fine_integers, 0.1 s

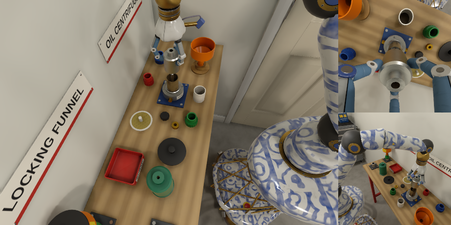R 469 -321 221, 0 0 -100, 45 89 0, 51, tips 0 -32 145, 30 17 146, -30 17 146. Base. Camera 474 164 665, 3 -51 -86, -100 4 -6
46926,-32119,22119,-7318,-30544,-7,5114,0,-3223,14519,2969,1682,14576,-2998,1681,14585,0,0,0

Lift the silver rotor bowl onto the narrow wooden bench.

47104,-31723,25916,-7584,-30477,-9,3657,0,-474,13322,-621,-240,12575,609,-319,12486,4,0,1
